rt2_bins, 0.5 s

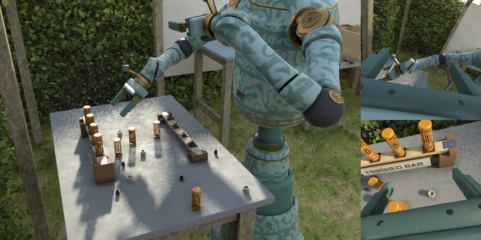R 590 -150 124, 75 12 -65, 15 -99 -2, 110. L 389 95 480, 19 -98 -7, -98 -19 10, 110. Base. Camera 740 1080 661, -28 -86 -44, -95 31 0

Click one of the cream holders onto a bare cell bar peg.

0 129 124 118 128 128 128 168 128 128 128 128 128 128 0 128 128 128
